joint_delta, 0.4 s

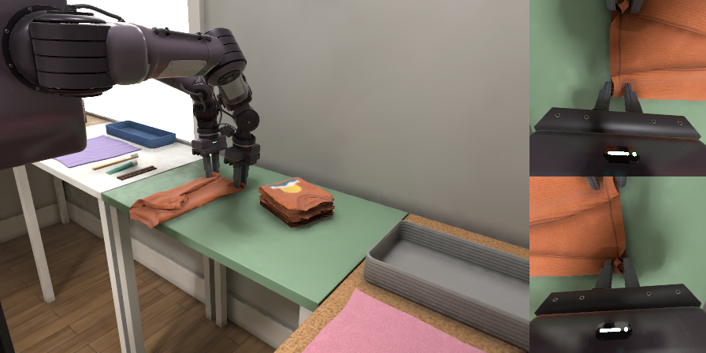R joints 89 -2 -128 44 -55 28 56, 614 -38 17, 0 11 -99, 100 0 0, 18. L joints 89 6 -124 49 -57 24 51, 612 81 17, -1 -11 -99, -100 0 1, 22. Torso joints 733. Base. Camera -192 -777 482, 72 58 -38, 63 -78 2

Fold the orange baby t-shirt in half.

R501510508520501486505489 L500510506520500489505486 B500500500
